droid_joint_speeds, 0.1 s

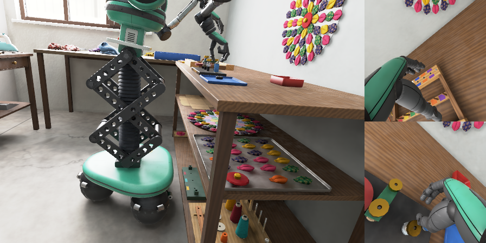R joints 97 31 -102 126 45 -85 100, 420 -9 882, 0 0 -100, 100 -1 0, 29, tips 16 28 123, 24 71 125, 7 71 125, -10 41 66, -21 39 60. L joints 30 58 13 117 61 -99 16, 468 392 1051, 0 0 -100, -100 0 0, 96, tips 15 12 123, 21 -106 124, 4 -106 125, -13 -107 122, -28 -104 102. Torso joints 231. Base. Camera 119 -1169 916, 12 94 -31, 99 -10 9

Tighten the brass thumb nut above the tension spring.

[-0.01, 0.13, -0.03, 0.24, -0.05, -0.08, 0.08, 0.68, -0.012, -0.012, 0.004, 0.000, 0.000, 0.000, 0.000, 0.000, 0.000, 0.000, 0.000, 0.000, 0.000, 0.000, 0.000, -0.01, 0.00, 0.01, 0.00, 0.00, 0.00, -0.01, 0.00, 0.000, 0.000, 0.000, 0.000, 0.000, 0.000, 0.000, 0.000, 0.000, 0.000, 0.000, 0.000, 0.000, 0.000, 0.000, 0.000, 0.000, 0.000, 0.00]
